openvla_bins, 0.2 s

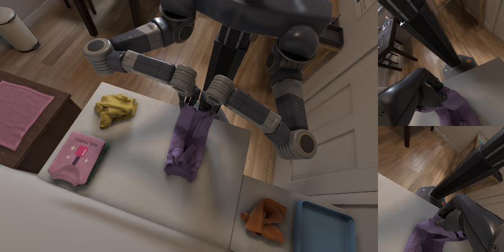R -25 -99 754, -17 61 78, 36 -70 62, 1, tips 16 37 126, 22 53 126, 4 53 127, -13 47 122, -27 49 109. L 95 -61 747, -11 63 77, -10 76 -64, 2, tips 15 -37 125, 21 -53 126, 4 -54 126, -13 -47 122, -28 -49 109. Base. Camera 1615, 7 -41 -91

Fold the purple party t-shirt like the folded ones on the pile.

122 146 120 131 129 128 1 128 128 128 128 128 128 128 128 128 128 128 128 128 128 128 122 147 119 132 129 128 0 128 128 128 128 128 128 128 128 128 128 128 128 128 128 128 128 128 128
